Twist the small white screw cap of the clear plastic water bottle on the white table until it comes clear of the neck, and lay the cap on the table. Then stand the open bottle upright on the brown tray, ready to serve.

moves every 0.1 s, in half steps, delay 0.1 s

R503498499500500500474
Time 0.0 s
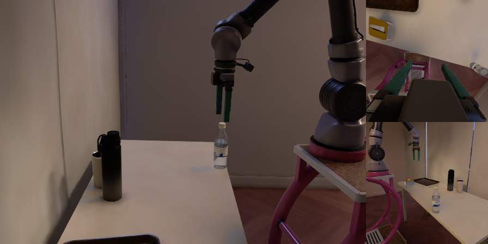C517 R536584551500600500483500598080e612459553

R503500509500508500500
R505502523500520500500
R509504545500538500500
R512508567500556500500
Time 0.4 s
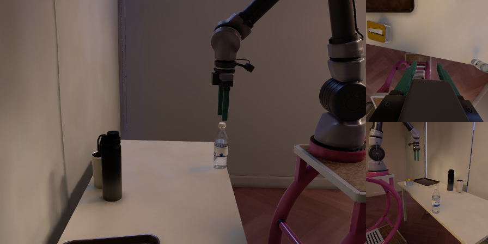C517 R537585556500600500498500600054e612459554

R513510582500572500500
R512512588500582500500
R512512588502584501500
R514512587502586501500
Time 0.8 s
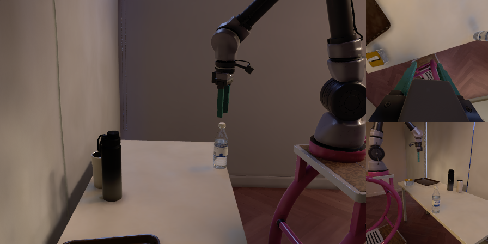C517 R539588575500600500554500584054e610459557

R513510582500586500500
R512510580500586500500
R511510577502586501500
R513510578502586501500
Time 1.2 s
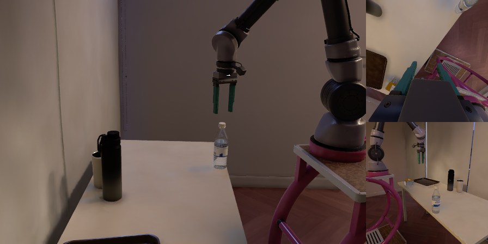C517 R542590593500600500594500534054e606461560

R511508575500586500500
R511510575500586500500
R511510575500586500500
R512510573500586500500
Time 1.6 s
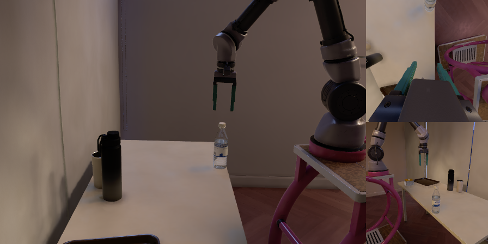C517 R544593610500600499595500469054e599463564

R512508573503586499500
R512508573503584499500
R511510575502584501500
R513510576500586500500
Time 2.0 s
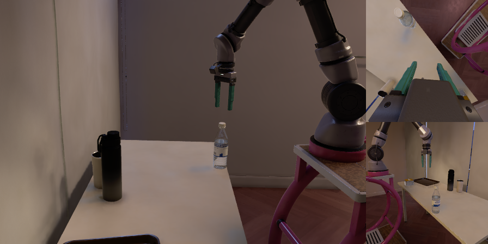C517 R546596626500600500557500418054e589467567

R511510575500586500500
R511512577502586501500
R513514578502586501500
R512516580502586501500
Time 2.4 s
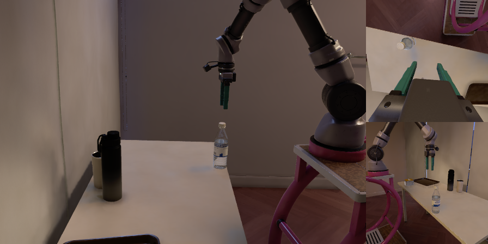C517 R549599644500600500495500400054e577475573

R512522580500586500500
R513530582500584500500e443556547
R513538578502580501500
R511546564502574501500
